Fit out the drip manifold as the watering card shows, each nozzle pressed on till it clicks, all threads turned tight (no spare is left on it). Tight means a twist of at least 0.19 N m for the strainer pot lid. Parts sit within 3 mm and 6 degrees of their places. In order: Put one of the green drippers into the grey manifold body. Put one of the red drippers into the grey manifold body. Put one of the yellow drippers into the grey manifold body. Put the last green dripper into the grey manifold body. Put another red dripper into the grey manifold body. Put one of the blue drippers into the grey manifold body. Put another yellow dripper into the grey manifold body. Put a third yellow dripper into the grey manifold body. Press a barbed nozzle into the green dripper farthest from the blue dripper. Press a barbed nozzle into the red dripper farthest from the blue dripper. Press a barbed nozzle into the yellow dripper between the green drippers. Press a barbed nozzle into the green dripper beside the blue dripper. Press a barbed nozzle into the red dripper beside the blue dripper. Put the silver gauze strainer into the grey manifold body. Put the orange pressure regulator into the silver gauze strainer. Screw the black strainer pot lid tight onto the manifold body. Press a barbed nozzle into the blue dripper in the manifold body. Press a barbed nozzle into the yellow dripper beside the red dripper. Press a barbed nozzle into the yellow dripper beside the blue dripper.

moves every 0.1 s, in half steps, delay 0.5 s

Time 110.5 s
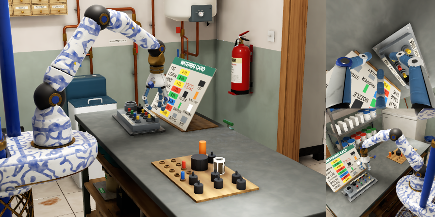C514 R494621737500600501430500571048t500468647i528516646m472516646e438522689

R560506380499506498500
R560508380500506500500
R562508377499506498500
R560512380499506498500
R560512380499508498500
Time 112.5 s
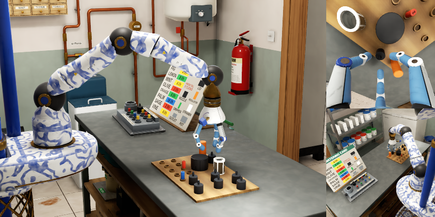C514 R539633645500600500442500582048t500468647i528516646m472516646e463540654

Rt500506500i496498500m504498500
Rt500506500i496497500m504498500
Rt500505500i496497500
Rt500506500i496497500m504498500
R500496500t500503499i497498499m503498499
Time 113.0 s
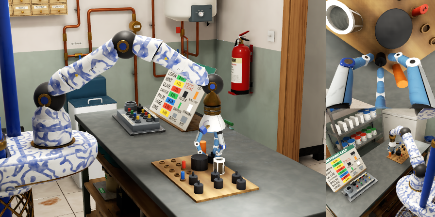C514 R539641645500600500442500581035t500476647i523514646m477513646e466544654

R500486500t500509495i489493494m511493494
R500472500t500515491i481489488m519489489
R498450501t500517491i479488487m521488488
R494430507t500514493i483490490m518491491e481472512
R482418531t500510495i487492493m515493493e470458522
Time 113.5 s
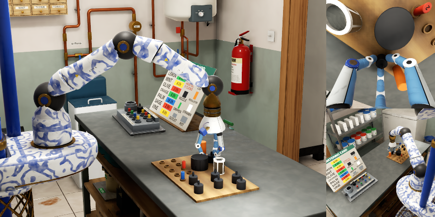C514 R539641645500600500442500581026t500482648i519511647m480512647e466544654

R465418559501500502500t500511495i486491493m516492493e457444532
R448436582t500513494i483490491m518491491
R439458601t500515492i481489489m520490489
R433474610i480489489m521489489
R430482613
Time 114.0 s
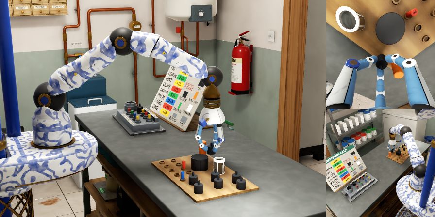C514 R538629646501600500442500582022t500484646i517510646m481510646e461537656

R429488616
R429494616
R431498615
R430500613
R431502615
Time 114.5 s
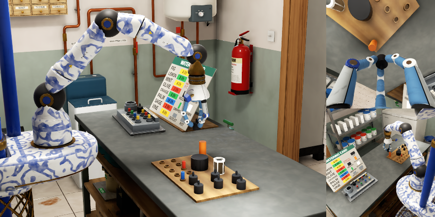C514 R524616670501600500442501582022t500484646i517511646m481511646e446522667

R431502615
R430504613
R430506613501500502500t500510496i486492493m515493493
R432506612
R432508612
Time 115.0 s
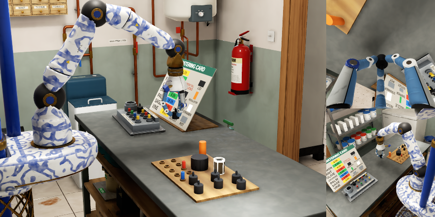C514 R505615701501600500442501582022t500484646i517511646m481511646e435517676

R432508612
R430510613
R432512612t500512494i484491491m517492491
R432514611t500510495i486492493m515493493e488524563
R433514610
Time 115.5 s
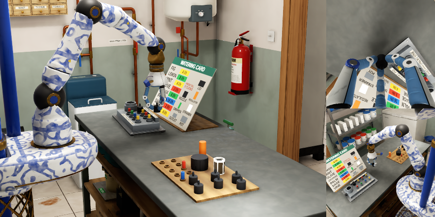C514 R487616731500600500442501582023t500484646i518511646m481511646e431517687

R436514605t500512494i484491491m517492491
R444516588t500511495i485492492m516493492
R457516571t500513494i483490491m518492491
R472514550t500514493i481489489m520490489
R483512528t500512494i484491491m517492491
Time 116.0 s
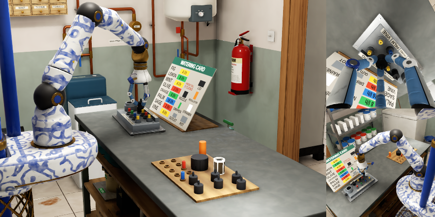C514 R469620761500600500442500582023t500484646i518510646m481511646e428523702

R492506512t500513494i483491491m518491491
R497502503500500500500
hold
Rt500510495i486492493m515493493
hold
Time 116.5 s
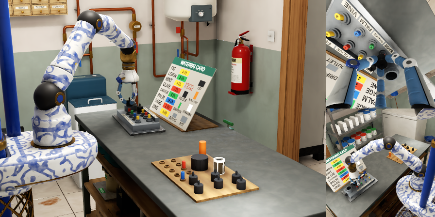C514 R458624781500600500442500582022t500484646i518510646m482511646e427530713

hold
R505502496i485493493
R509506494
R507510495
R501514497
R500516500
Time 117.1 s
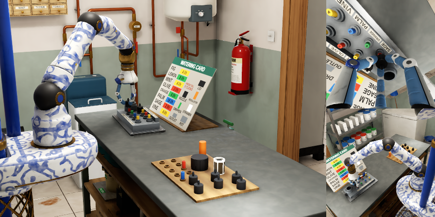C514 R457624782500600500442500582023t500484646i518510646m482511646e427530713

R500518500
R500518500
R500516500
R500516500
R500518500i484491492m517493492
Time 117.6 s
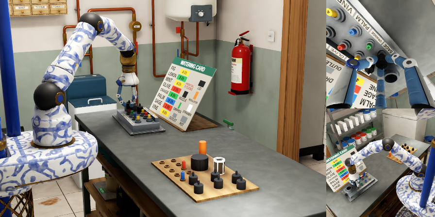C514 R458627781500600500442500582023t500484646i518511646m481511646e428531714

R499520498t500512494i482490490m519491490
R499522498t500514493i480489489m521490489
R500520500m521490489
R500516500t500515492i480488489m519489490
R500502500
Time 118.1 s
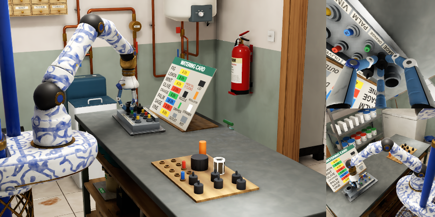C514 R458631781500600500442500582022t500484646i518511646m481511646e428532715

R501494497
hold
R500496500t500513494i483490491m517490491
R500496500t500514493i481489489m519489490
Rt500515492i480488488m520489489
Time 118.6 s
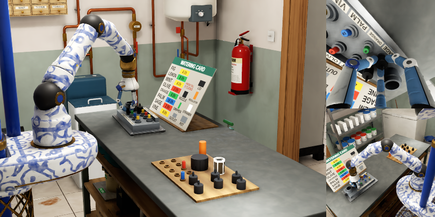C514 R458632781500600500442500582022t500484645i518510645m482511645e428532715

Rt500512494i484491492m515491492
Rt500504498i494497498m505497498
R502498499t500499500i501500500m499500500
Rt500499500i501500500m499501500
Rt500498500i501501500m499501500
R499500498t500498500i501501500m498501500
R499498498t500493500i504502499m495502500
R500488500t500487500i510505499m491505500
R500476496i508504500
R506468476t500492501i504502501m496503501
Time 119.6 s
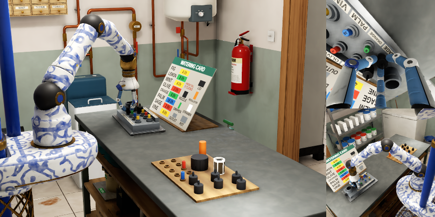C514 R458632781500600500442500582027t500482646i520512647m480512646e428532715

R516464453m499500501
R528470423
R536480400
R540488383
R541492381
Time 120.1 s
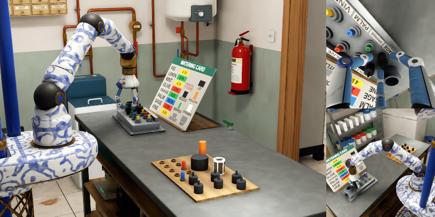C514 R459627779500600500442500582048t500469646i528516646m471517646e428530712

R543496378
R543498378i501500500
R542500376
R542502376
R543504378
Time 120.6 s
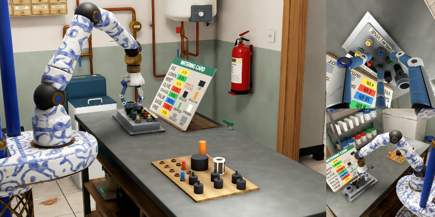C514 R468622753500600501442500582048t500468647i528516647m472516647e427519695

R543504378
R543504378
R543504378
R541506381
R541506379
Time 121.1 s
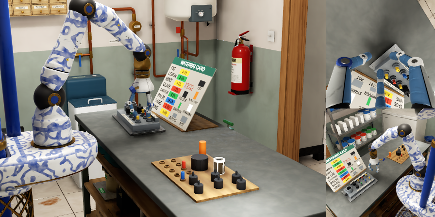C514 R478623721500600501442500582049t500468647i528516647m472516647e426513680

R543506378
R543506378499500498500e520508473
R541508379e524510473
R541508379
R543508378
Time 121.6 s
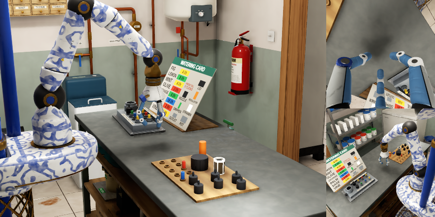C514 R489624688500600500442499582049t500468647i528516647m472516647e428512670

R541508381
R541508381
R541510381
R542512376
R543512378
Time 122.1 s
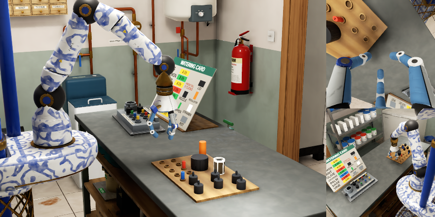C514 R500626656500600501442499581049t500468647i528516647m472516647e435515661

R542512383
R539512390499498498500
R532512406
R527510425
R519510450
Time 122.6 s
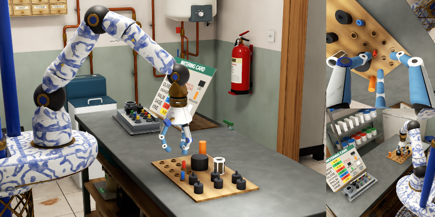C514 R511629623499600501442499581049t500468647i528516647m472516647e447524648

R512510472
R506506487
hold
R500500500
hold
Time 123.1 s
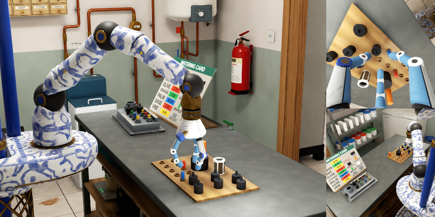C514 R519632601499600501441499581049t500468647i528516647m472516647e454535636

R500502500t500504500i497499500m503499500
R500520500t500506500i495498500m505498500
R498536501t500506500m505498500e514514503
R500540500t500506500i495497500m505497500e514514503
R500532500t500506500i495497500m505497500e510512498
R499518498t500506500i495497500m505497500
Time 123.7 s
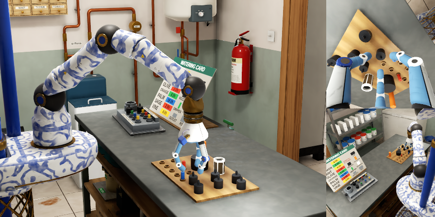C514 R519633599500600500441500581048t500468647i528516647m472516647e455536635

Rt500506500i495497500m505497500
Rt500506500i495497500m505497500
Rt500501500i498499500m503498500
Rt500507497i491495496m509495496
R500498500t500513493i483490490m517490490
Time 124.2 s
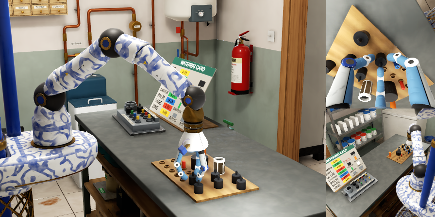C514 R519641599500600500441500581030t500478647i521512647m479512647e458540634

R500488500t500518490i478487486m523487486
R499472503t500517491m522488487
R495452515500498500500
R492440533500496500500i479488488
R483442567500496500500m522488487
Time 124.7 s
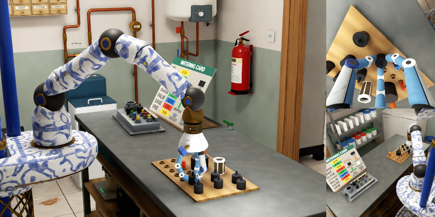C514 R519641599500600500441500581023t500482647i518510647m482510647e458540634

R475452596500496500500
R469462617501494502500
R467472625501494502500
R466480627501496502500
R465486630501496502500
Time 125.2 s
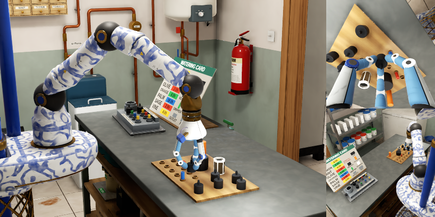C514 R517630606501600500440500580022t500483646i518510646m482510647e452531640

R465488630501494502500
R467490631501494502500
R465492630501496502500
R465494630501496502500
R465494630503494501500
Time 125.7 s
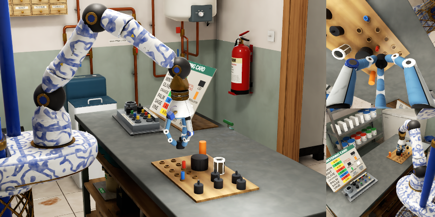C514 R510623635501600500437501577022t500483646i517510646m482510647e443520652

R467496629503494501500
R466498627501496502500
R467498629501496502500
R465498630503494501500
R466500627503494501500
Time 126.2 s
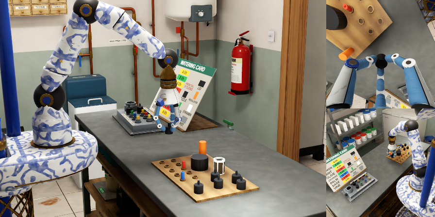C514 R500620673501600500433501574022t500483646i517510646m482510647e432513666

R465502630500494500500e502512549
R467502629500496500500e504514554
R464502628503496501500
R466502627503494501500t500515492m523489486
R466504627
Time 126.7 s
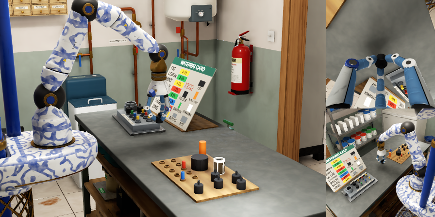C514 R491620707500600500429500571022t500483646i517510646m482510647e430514676

R466504627502496499500
R465506625502494499500
R469508617502494499500
R474508603502494499500
R478508582
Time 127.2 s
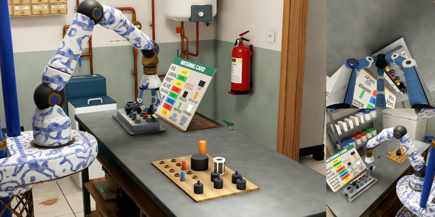C514 R483621738500600499427500568022t500483646i518510646m483510646e432518687

R485508555502498499500i478489488m522489487
R492510535
R498506516
hold
R499500498
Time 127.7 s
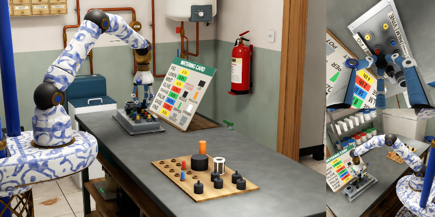C514 R475623770500600499424500564022t500483646i518510646m483510646e435529707

hold
hold
R504502499
R505508496
R503512497
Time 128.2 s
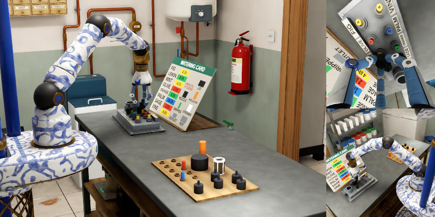C514 R473624775500600500423500564022t500483646i518510646m483510646e435532710

R500514500
R500518500
R500520500
R500516500
R500514500t500515493i478490487
R499516498
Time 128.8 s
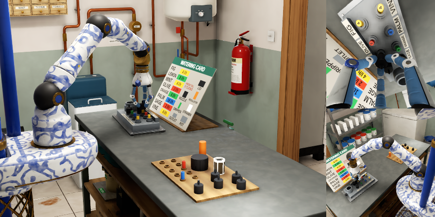C514 R474626774500600500423500564022t500483646i518510646m483510646e435532710

R499520498
R499522498
R500524500
R500522500t500516492i480488489m521488488
R500514500
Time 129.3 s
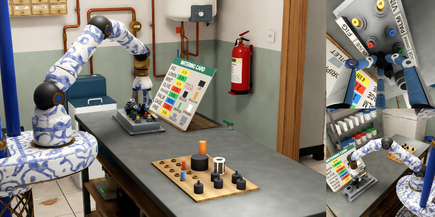C514 R474630774500600500423500564022t500483646i518510646m483510646e436534711

R499504498
R500496500
R500496500
hold
hold
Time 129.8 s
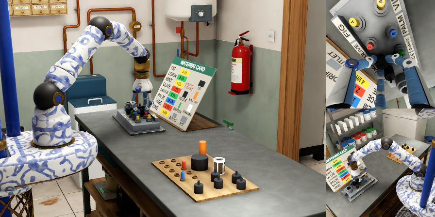C514 R474632774501600501423500564022t500483646i517510645m483510646e437534711

hold
R499496498
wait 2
R500498500t500512495i484491492m517491492
Rt500504499i494497498m506497498
Rt500499500i501500500m499500500
Ri501501500m499501500
Rt500499499i501501499m499501499
R500498500t500498499i501501499m498501499
R500488500t500493500i505502500m495503500
R500474496500502500500t500488500i510505500m491505500
